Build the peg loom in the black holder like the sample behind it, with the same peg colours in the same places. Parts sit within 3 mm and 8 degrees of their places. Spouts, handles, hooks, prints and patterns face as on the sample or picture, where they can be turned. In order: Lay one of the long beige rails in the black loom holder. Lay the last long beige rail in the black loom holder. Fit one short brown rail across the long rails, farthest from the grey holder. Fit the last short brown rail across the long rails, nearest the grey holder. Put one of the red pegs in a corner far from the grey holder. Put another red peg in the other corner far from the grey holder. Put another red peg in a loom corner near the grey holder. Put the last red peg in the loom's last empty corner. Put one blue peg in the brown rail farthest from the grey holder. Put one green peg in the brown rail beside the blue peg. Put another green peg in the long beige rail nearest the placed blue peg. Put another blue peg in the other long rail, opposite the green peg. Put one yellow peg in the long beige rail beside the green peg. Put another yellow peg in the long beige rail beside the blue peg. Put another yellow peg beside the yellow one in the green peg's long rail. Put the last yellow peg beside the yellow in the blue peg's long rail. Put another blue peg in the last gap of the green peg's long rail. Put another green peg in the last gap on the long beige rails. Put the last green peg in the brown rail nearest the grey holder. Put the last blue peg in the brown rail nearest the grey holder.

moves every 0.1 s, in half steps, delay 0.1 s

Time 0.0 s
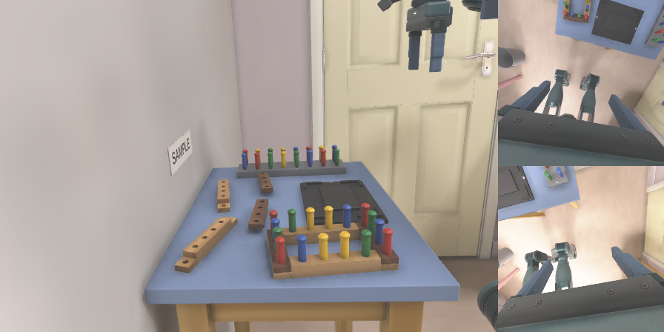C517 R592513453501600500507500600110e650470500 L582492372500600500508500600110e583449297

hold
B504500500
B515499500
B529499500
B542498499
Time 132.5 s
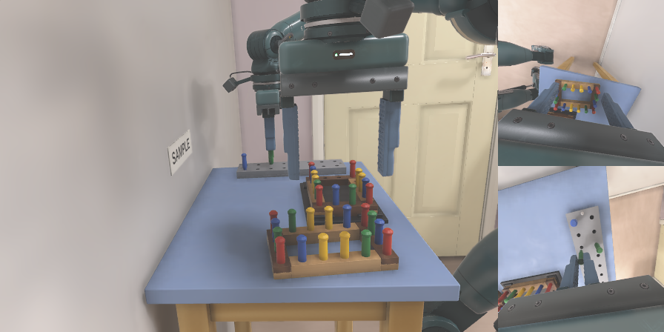C517 R507549445501600500507500600011e563469489 L519530338500600499400500508080e544467268

R556498448e504486500
R567500437
R573500431500500500500
R575500429
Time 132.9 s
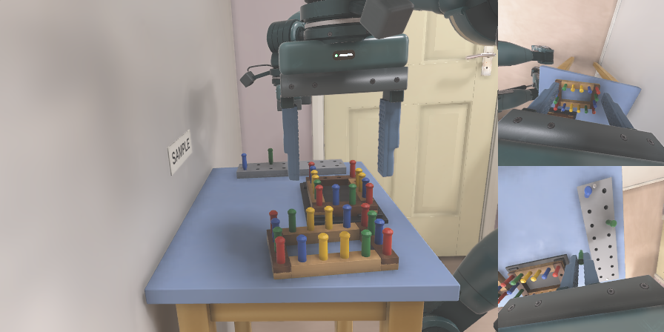C517 R521547433501600501507499600011e564466489 L519530338500600499400500508080e544467268

R575500427
R573500429
R567502437e470492470
R556504448e472492470
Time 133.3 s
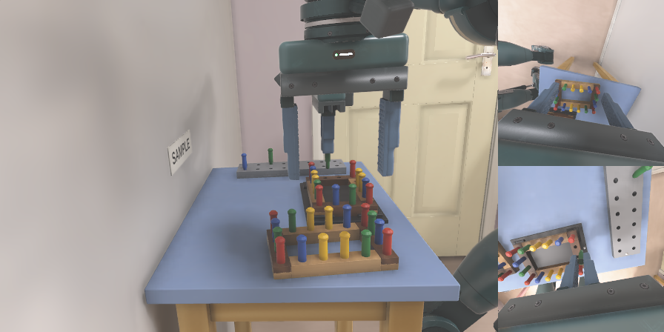C517 R536547419500600501507499600011e560466485 L519530338500600499400500508080e544467268

R539508465
R519512481
R507512492
hold
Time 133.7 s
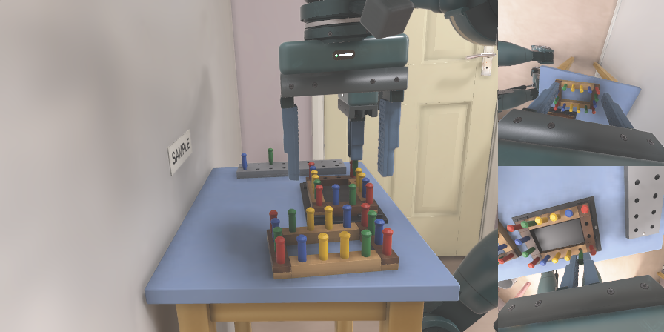C517 R545549411501600501507499600011e555466480 L519530338500600499400500508080e544467268

R500502500
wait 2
R498502500
R498508500
R500514502
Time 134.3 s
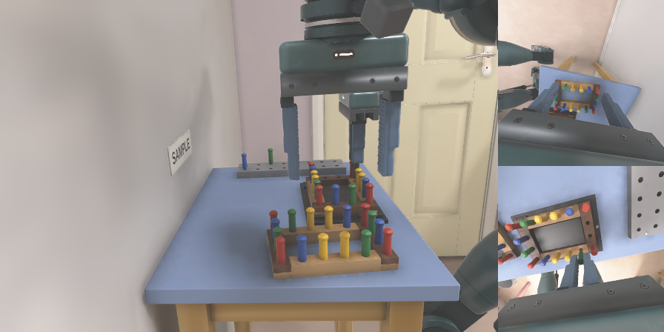C517 R545549411501600500507499600011e555466480 L519530338500600499400500508080e544467268

R500518502
R500520504500502500500
R502520504
R502522504
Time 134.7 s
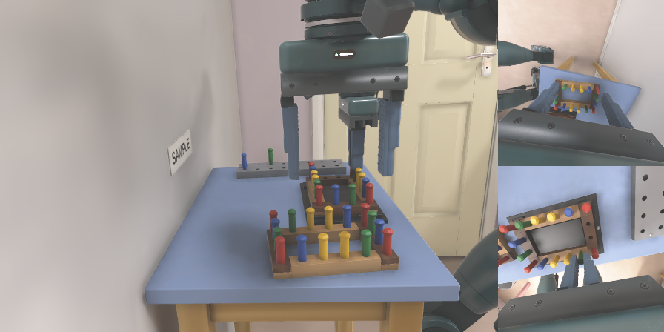C517 R545553411501600500508500600011e554468480 L519529338500600499400500508080e544467268

R500522502
R500516502
hold
hold
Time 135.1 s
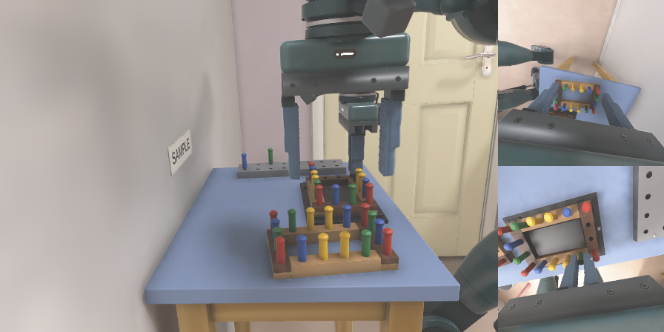C517 R545555411500600500508500600011e554469479 L519529338500600499400500508080e544467268

R500508502
R500502502500500498510
R500500502500500500505
R500500500
hold
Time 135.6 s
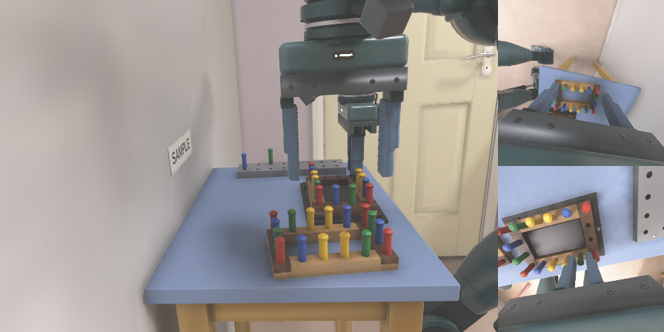C517 R544555411501600500508500600021e554469480 L519530338500600499400500508080e544467268

R500496500
R500482500
R500468500
R500466500
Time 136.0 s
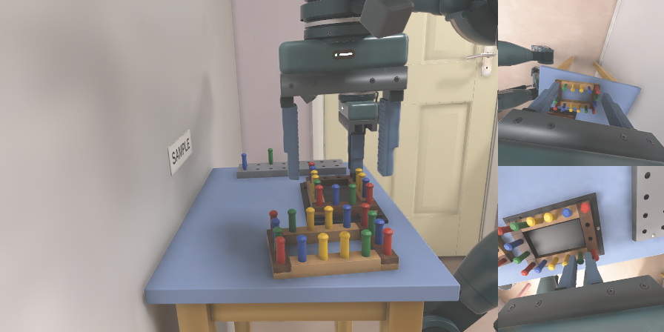C517 R545553411500600500508500600016e554468480 L519529338500600499400500508080e544467268

R496472504
R483484519e515486513
R469496538500500498506
R452500559
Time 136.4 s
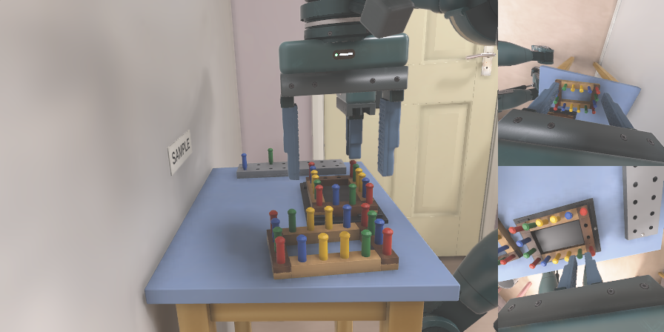C517 R543547413500600500508500600016e557465482 L519529338500600499400500508080e544467268

R439500574
R434500580
R432502581
R432502583
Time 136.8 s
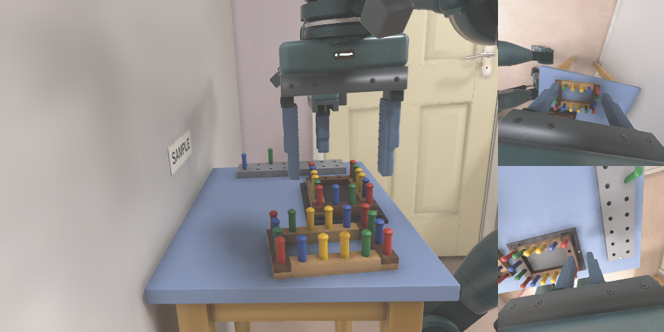C517 R528547430501600500508500600022e566467491 L519530338500600499400500508080e544467268

R432500581e515500511
R434500580502498502500
R437500574
R452502559
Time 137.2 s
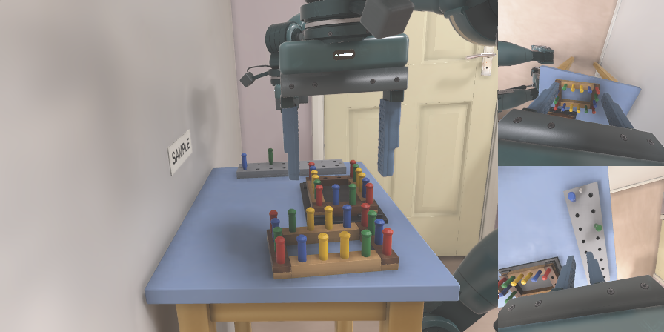C517 R515547445501600500507500600022e568468493 L519530338500600499400500508080e544467268

R467506540
R483522519
R494538506
R500536500
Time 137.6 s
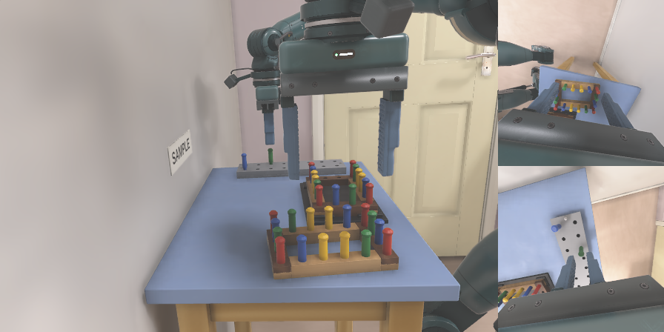C517 R507550455501600500507500600022e567470492 L519529338500600499400500508080e544467268

R500524500
hold
R500504498
hold
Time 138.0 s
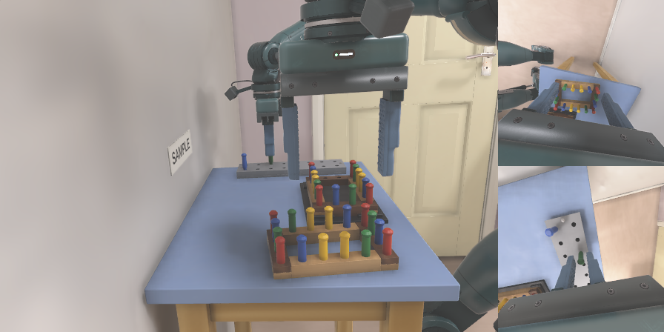C517 R507555455501600500507500600022e566472492 L519530338500600499400500508080e544467268

hold
R500500500500500500478
hold
hold
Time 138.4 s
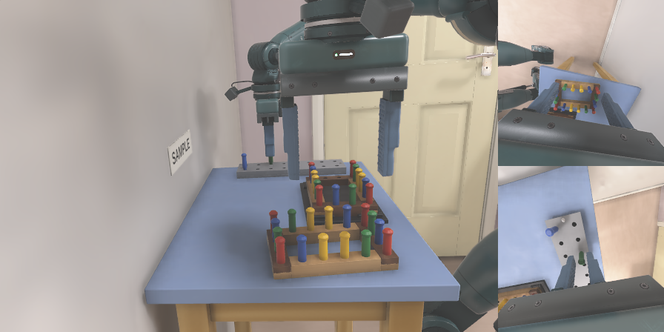C517 R507555455501600500507500600015e566472492 L519530338500600499400500508080e544467268

hold
R500496500
R500482500
R502468500
